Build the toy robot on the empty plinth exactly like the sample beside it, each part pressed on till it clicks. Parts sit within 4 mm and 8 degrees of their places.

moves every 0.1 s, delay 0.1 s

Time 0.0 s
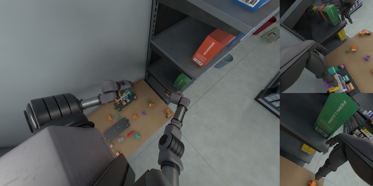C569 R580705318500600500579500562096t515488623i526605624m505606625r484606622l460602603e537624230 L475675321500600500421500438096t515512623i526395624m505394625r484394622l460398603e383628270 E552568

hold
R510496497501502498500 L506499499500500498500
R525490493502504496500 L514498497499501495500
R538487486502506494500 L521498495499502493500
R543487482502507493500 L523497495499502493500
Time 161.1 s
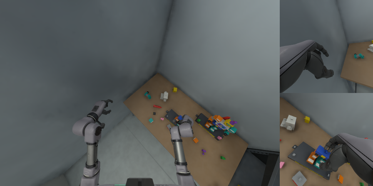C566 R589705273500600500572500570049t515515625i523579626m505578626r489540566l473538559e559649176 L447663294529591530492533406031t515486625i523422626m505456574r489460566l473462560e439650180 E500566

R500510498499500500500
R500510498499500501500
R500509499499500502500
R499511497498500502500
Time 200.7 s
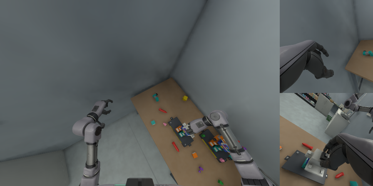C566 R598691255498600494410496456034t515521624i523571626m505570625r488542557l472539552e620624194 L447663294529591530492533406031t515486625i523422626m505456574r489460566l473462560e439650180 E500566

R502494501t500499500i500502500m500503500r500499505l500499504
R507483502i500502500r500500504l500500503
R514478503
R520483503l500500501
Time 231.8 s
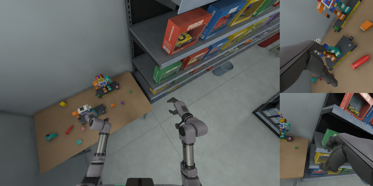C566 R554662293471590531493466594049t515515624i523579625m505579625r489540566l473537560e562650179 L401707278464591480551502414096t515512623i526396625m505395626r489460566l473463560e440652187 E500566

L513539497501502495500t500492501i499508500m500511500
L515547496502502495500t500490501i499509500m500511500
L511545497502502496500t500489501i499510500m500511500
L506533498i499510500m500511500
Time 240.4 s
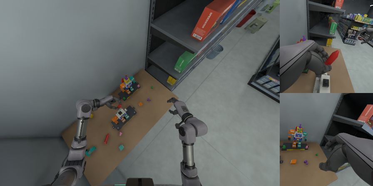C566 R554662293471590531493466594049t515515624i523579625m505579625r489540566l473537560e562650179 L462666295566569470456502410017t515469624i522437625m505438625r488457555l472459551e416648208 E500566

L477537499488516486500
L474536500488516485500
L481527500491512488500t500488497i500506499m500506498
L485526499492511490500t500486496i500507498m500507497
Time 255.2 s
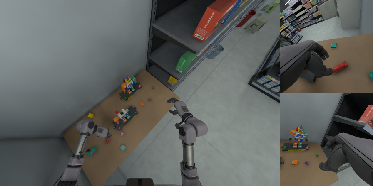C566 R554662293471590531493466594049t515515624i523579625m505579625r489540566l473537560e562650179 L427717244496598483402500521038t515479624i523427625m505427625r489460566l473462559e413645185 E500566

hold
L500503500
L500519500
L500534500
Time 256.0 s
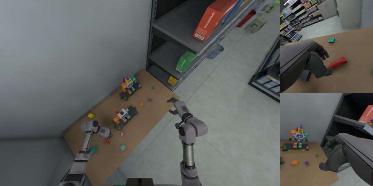C566 R554662293471590531493465594049t515515624i523579625m505579625r489540566l473537560e562650179 L427730244496598483402500521038t515479624i523427625m505427625r489460566l473462559e419648190 E500566

hold
hold
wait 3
L500513494
L499525489500499500500t500499500i500501500m500501500
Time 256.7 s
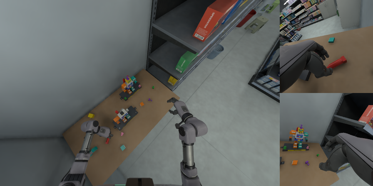C566 R554662293471590531493466594049t515515624i523579625m505579625r489540566l473537560e562650179 L427731244496599483402500521038t515479624i523427625m505427625r489460566l473462559e420649191 E500566

L500527490t500496500i500504500m500505500
L500520496
L500511500t500496500i500504500m500505500
Lt500496500i500504500m500505500
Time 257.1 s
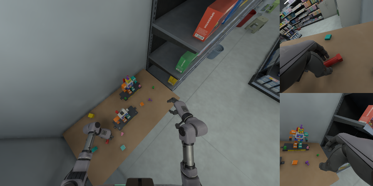C566 R554662293471590531493466594049t515515624i523579625m505579625r489540566l473537560e562650179 L427740241497598483402500520030t515476624i523430625m505431625r489460566l473462559e422650193 E500566

Li500504500m500505500
Lt500497500i500504500m500505500
Lt500496500i500504500m500505500
Li500504500m500505500
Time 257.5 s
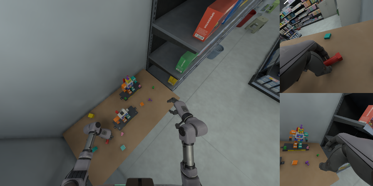C566 R554662293471590531493466594049t515515624i523579625m505579625r489540566l473537560e562650179 L427741241496599483402500521021t515472624i522435625m505437625r489460566l473462559e422650193 E500566

Lt500501500i500504500m500499500
Lt500499500i500499500m500501500
Lt501493498i500501499m500503498r500500499
L500498500t501487497i500503499m500506498r500500497l500500498
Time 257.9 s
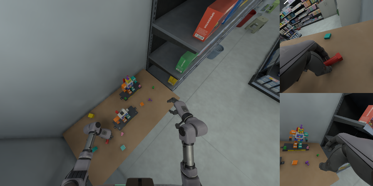C566 R554662293471590531493466594049t515515624i523579625m505579625r489540566l473537560e562650179 L427741241496599483402500521020t515473625i522437625m505438626r489460566l473462559e422650193 E500566

L500488501t501485496i499507498m500507497
L498475503501497501500r500500497l500500497
L493464511505489505500m500508497r500500497
L489457519508480508500l500500498
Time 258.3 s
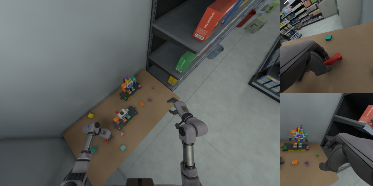C566 R554662293471590531493466594049t515515624i523579625m505579625r489540566l473537560e562650179 L427736242496599484402499519017t515470624i522437625m505438625r489459563l473462557e420649190 E500566

L487456526510475510500r500500497l500500498
L487457529511473511500
L487459529512473511500r500499497l500499498
L487458530512472512500
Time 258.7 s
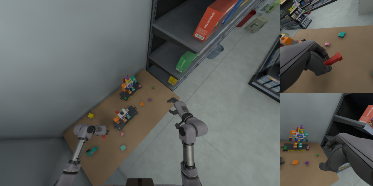C566 R554662293471590531493466594049t515515624i523579625m505579625r489540566l473537560e562650179 L421716253484599495403483481017t515470624i522437625m505439625r489459559l473462554e407640176 E500566

L486459530512472512500r500499498l500499498
L486459531512472512500
L485459531512472512500r500499498l500499498
L486459531512472512500
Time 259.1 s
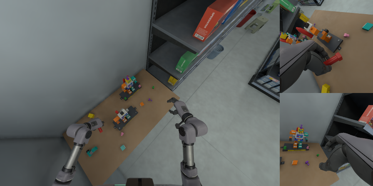C566 R554662293471590531493466594049t515515624i523579625m505579625r489540566l473537560e562650179 L415701264470595501419475446017t515470624i522437625m505439625r488458557l473461552e406638173 E500566

L486459531512472513500
L486459531512472513500
L486459531512472513500
L486461531511473513500
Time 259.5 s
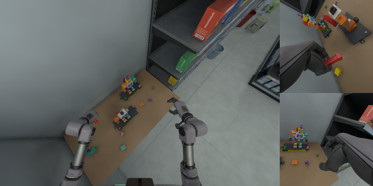C566 R554662293471590531493465594049t515515624i523579625m505579625r489540566l473537560e562650179 L408681279452588501456477413017t515470624i522437625m505439625r488457556l472461551e422648181 E500566

L486460532511472513500
L486460532511472513500
L486460532511472513500
L487463529510475512500
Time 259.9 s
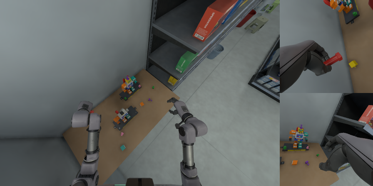C566 R554662293471590531493465594049t515515624i523579625m505579625r489540566l473537560e562650178 L402666290440580494492487401017t515470624i522437625m505439625r488457556l472461551e436653196 E500566

L492477519506484508500
L497491508
hold
hold
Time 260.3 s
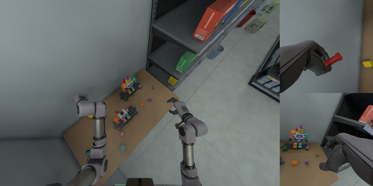C566 R554662293471590531493466594049t515515624i523579625m505579625r489540566l473537560e562650178 L398655297434574486517497402017t515470624i522437625m505439625r488457556l472461551e443653210 E500566

hold
hold
L500501500
hold
L499501500
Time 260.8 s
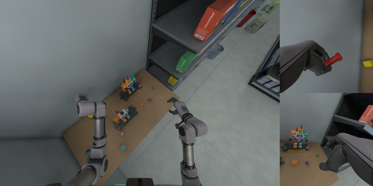C566 R554662293471590531493466594049t515515624i523579625m505579625r489540566l473537560e562650179 L398656297434574486517497402017t515470624i522437625m505439625r488457556l472461551e444653210 E500566

hold
hold
hold
B501497500
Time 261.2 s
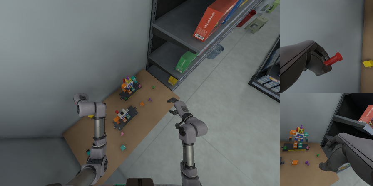C566 R554662293471590531493466594049t515515624i523579625m505579625r489540566l473537560e562650179 L398656297434574486517497402017t515470624i522437625m505439625r488457556l472461551e443653210 E500566

B503489500
B506477500
B509464499
B512453499
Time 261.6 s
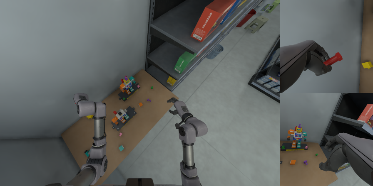C566 R554662293471590531493466594049t515515624i523579625m505579625r489540566l473537560e562650179 L398656297434574487517497401017t515470624i522437625m505439625r488457556l472461551e443653210 E500566

B514444499
B515439499
B516436499
B517435499
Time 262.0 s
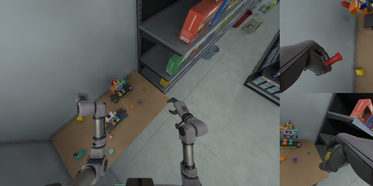C566 R554662293471590531493465594049t515515624i523579625m505579625r489540566l473537560e559650178 L398656297434574486517497402017t515470624i522437625m505439625r488457556l472461551e440653209 E500566

B516437499
B515442499
B513451499
B510461499
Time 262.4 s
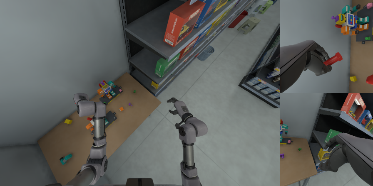C566 R555662293471590531493466594049t515515624i523579625m505579625r489540566l473537560e562650179 L398656297434574486517497402017t515470624i522437625m505439625r488457556l472461551e443653210 E500566

B507472499
B504484500
hold
hold
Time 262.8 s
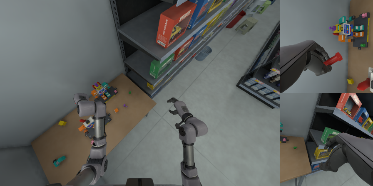C566 R554662293471590531493466594049t515515624i523579625m505579625r489540566l473537560e562650178 L398656298434574486517497402017t515470624i522437625m505439625r488457556l472461551e443653210 E500566

hold
hold
hold
hold
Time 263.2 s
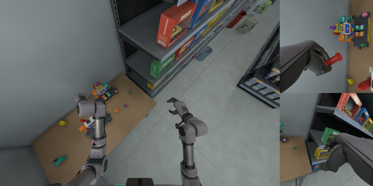C566 R554662293471590531493466594049t515515624i523579625m505579625r489540566l473537560e562650179 L398656297434574486517497402017t515470624i522437625m505439625r488457556l472461551e443653210 E500566

L498513495496492508500
L498526490492484516500
L499533488490481519500
L498533488491482520500
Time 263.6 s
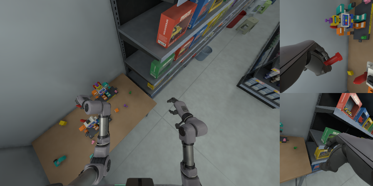C566 R554662293471590531493466594049t515515624i523579625m505579625r489540566l473537560e562650179 L397662294427562471532494405017t515470624i522437625m505439625r488457556l472461551e447653210 E500566

L496532488491482520500
L497533487490481520500
L496534488490481520500
L496534488491483519500
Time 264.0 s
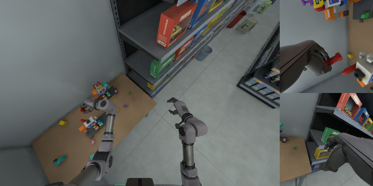C566 R554662293471590531493466594049t515515624i523579625m505579625r489540566l473537560e562650179 L396675288424535445558495418017t515470624i522437625m505439625r488457556l472461551e450652214 E500566

L498532490494488513500
L500527493497493507500
L501519496
L501511498499499500500
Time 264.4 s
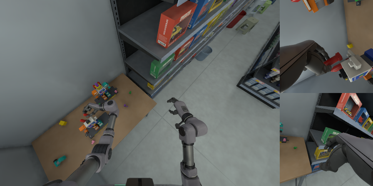C566 R554662293471590531493465594049t515515624i523579625m505579625r489540566l473537560e562650179 L395687284430518431570500429017t515470624i522437625m505439625r488457556l472461551e448651224 E500566

L501506499
hold
hold
hold
hold
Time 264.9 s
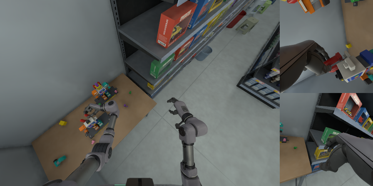C566 R554662293471590531493466594049t515515624i523579625m505579625r489540566l473537560e562650179 L395688284430518431570499429017t515470624i522437625m505439625r488457556l472461551e448650225 E500566

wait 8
L501500497499498496500
L503502495497497493500
L503503497497498494500
L501503499
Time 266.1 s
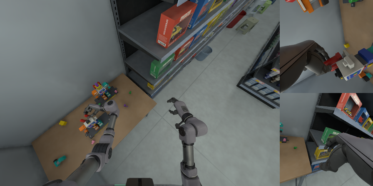C566 R554662293471590531493466594049t515515624i523579625m505579625r489540566l473537560e562650179 L396689282433520429572493431017t515470624i522437625m505439625r488457556l472461551e448651224 E500566

L500502500
L500503500
L500504500
L500504500
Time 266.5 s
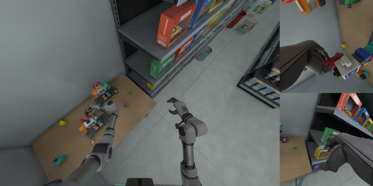C566 R554662293471590531493466594049t515515624i523579625m505579625r489540566l473537560e562650179 L396690282433520428572492431017t515470624i522437625m505439625r488457556l472461551e448650225 E500566

L500503500
L500502500
hold
hold
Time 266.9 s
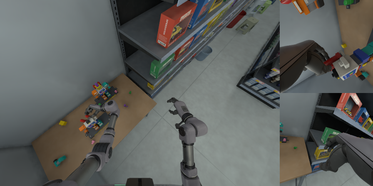C566 R554662293471590531493466594049t515515624i523579625m505579625r489540566l473537560e562650179 L396691282433520428572492431017t515470624i522437625m505439625r488457556l472461551e448650225 E500566

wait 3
Lt501493498i500503499m500504498
Lt499500500i500501500m500501500
Lt500501500i500499500m500499500
Li500499500
Lt500500499i500499500m500499500
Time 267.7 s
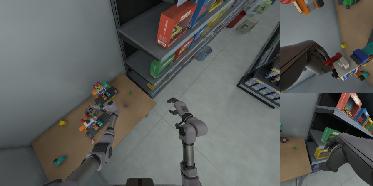C566 R554662293471590531493466594049t515515624i523579625m505579625r489540566l473537560e562650179 L396691282433520428572492431020t515472624i522436625m505438626r488457556l472461551e448650225 E500566

Lt500501500i500498500m500499500
Lt500504500i500496500m500496500
hold
Lt500502500m500495500r500501504l500501503
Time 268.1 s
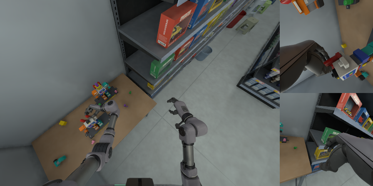C566 R554662293471590531493466594049t515515624i523579625m505579625r489540566l473537560e562650179 L396691282433520428572492431025t515474624i522433625m505435625r488457556l472461551e448650225 E500566

Lr500502506l500501504
L500496500t500502500i500497500m500496500r500502508l500501505
L500489500m500497500l500501505
L500483500r500500504l500501504
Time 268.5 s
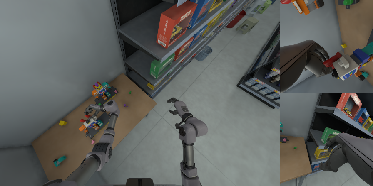C566 R554662293471590531493466594049t515515624i523579625m505579625r489540566l473537560e562650179 L396691282433520428572492431030t515476624i522431625m505431626r489460562l473462555e448650225 E500566

L500481500i500499500r500500502
L500480500505498497500
L499478500514496492500l500500501
L498482499521494488500
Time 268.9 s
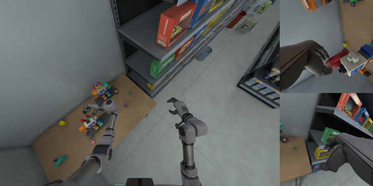C566 R554662293471590531493466594049t515515624i523579625m505579625r489540566l473537560e562650179 L396682282435526429573493432033t515477624i523429625m505429626r489460566l473463559e448651221 E500566

L498488498524492486500
L498493498525492486500
L498495498525492486500
L498495497525492485500
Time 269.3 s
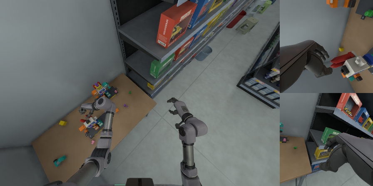C566 R554662293471590531493466594049t515515624i523579625m505579625r489540566l473537560e562650178 L396679282451561438579501439034t515478624i523429625m505429626r489460566l473463560e446652216 E500566

L497495497525492485500
L497495497525492485500
L497496496525492486500
L497497496525492486500
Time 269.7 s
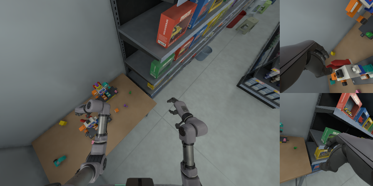C566 R554662293471590531493466594049t515515624i523579625m505579625r489540566l473537560e562650179 L396678281474588461586503449034t515478624i523429625m505429626r489460566l473463560e438653208 E500566

L497497496525492485500
L498498496521494488500t500497500i500503500m500504500
L499499498512496493500t500496500i500504500m500506500
L500500499505498497500t500496500i500504500
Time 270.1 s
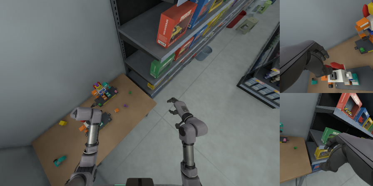C566 R554662293471590531493466594049t515515624i523579625m505579625r489540566l473537560e562650179 L396677281493599490591502458030t515476624i523430625m505431626r489460566l473463560e429652197 E500566

L500499501503499498500t500496500i500504500m500506499
L500500499503499498500t500496500i500504500m500506500
L500500499i500504500m500505500
L500500499502499499500t500496500i500504500m500505500
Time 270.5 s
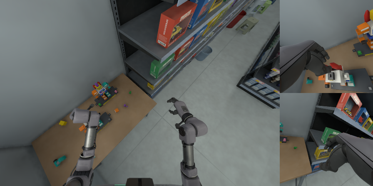C566 R554662293471590531493466594049t515515624i523579625m505579625r489540566l473537560e562650179 L396677281497600494592501460019t515471624i522436625m505438625r489460566l473463560e427651195 E500566

L499500500503499499500t500496500i500504500m500505500
Lt500496500i500504500m500505500
L499500500502500499500t500496500i500504500m500505500
L500499500502500498500t500496500i500505500m500505500
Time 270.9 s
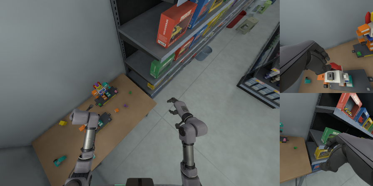C566 R554662293471590531493466594049t515515624i523579625m505579625r489540566l473537560e562650179 L396677281498600497592501461009t515467624i522440625m505445625r489460566l473463560e425651193 E500566

Lt500496500i500505500m500504500
L500500499501499499500t500496500i500505500
Lt500496500i500505500
L500500500501500500500t500496500
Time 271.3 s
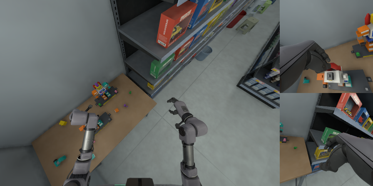C566 R554662293471590531493466594049t515515624i523579625m505579625r489540566l473537560e562650179 L396677281500600499592500462000t515462624i521446625m505449626r489460566l473463560e424650192 E500566

Lt500496500
Lt501494498i500504498m500504498
Lt503476489i499514494m500512493r500500498l500500498
Lt505468483i499518492m500516491r500500497l500500497
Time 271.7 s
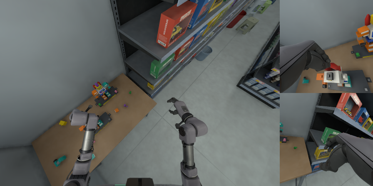C566 R554662293471590531493466594049t515515624i523579625m505579625r489540566l473537560e562650179 L396677281500600500592500462000t515459624i521449625m505451625r489460566l473463560e424650192 E500566

Lt503477489i499513494m500510494r500500497
Lt502487495i499509497m500504498r500500497l500500498
Lt501496498i500504499m500499500r500500497l500500498
Lt500500499i500502500m500498501r500500497l500500498
